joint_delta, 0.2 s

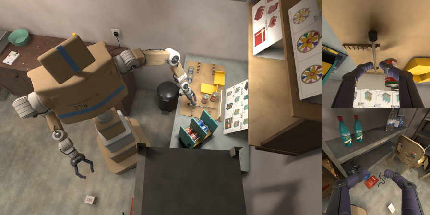R joints -34 0 2 112 -9 -18 85, 333 -250 990, 85 11 -52, 17 -98 6, 40, tips 0 -29 146, 0 28 147. L joints 1 72 -71 67 8 -14 41, 215 691 891, 39 36 -85, -76 64 -8, 13, tips 0 15 146, 0 -15 146. Torso joints 742. Base. Camera 721 95 2306, -38 21 -90, 50 87 -1

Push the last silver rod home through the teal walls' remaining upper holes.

R500500500500500500500501t500501500i500501499 L522461504432483530487499t500500500i500501500 B500500500
